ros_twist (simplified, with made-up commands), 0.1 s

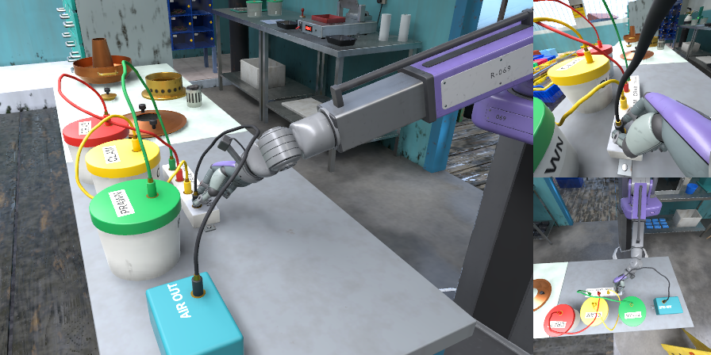R 728 -351 48, 65 -18 -74, -36 -93 -9, 0, tips 19 42 120, 17 66 123, 7 32 70, -8 29 64, -18 31 56. Base. Camera 1084 356 521, -53 -70 -47, -80 60 0

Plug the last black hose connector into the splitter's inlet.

twist: {linear: {x: -0.006, y: -0.004, z: 0.028}, angular: {x: 0.00, y: 0.00, z: 0.00}}
gripper: {position: 0.000}
thumb: {thumb_x: -0.002, thumb_y: -0.034, thumb_z: 0.026}
index: {index_x: -0.006, index_y: 0.039, index_z: 0.021}
middle: {middle_x: 0.000, middle_y: 0.000, middle_z: 0.000}
ring: {ring_x: 0.000, ring_y: 0.000, ring_z: 0.000}
little: {little_x: 0.000, little_y: 0.000, little_z: 0.000}
cmd_vel: {linear: {x: 0.000, y: 0.000}, angular: {z: 0.00}}
